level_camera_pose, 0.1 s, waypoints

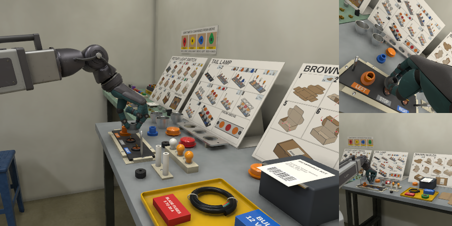R -108 221 769, 1 100 1, 95 -1 31, 16, tips 15 31 122, 24 62 122, 6 62 122, -8 29 65, -17 31 57. Base. Camera 282, 1 23 97, 100 -3 0
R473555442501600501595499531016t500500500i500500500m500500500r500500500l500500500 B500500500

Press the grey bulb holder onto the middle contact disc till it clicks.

R472559439501600501593499537002t501512496i499494499m500494498r500501499l500500501 B499500500
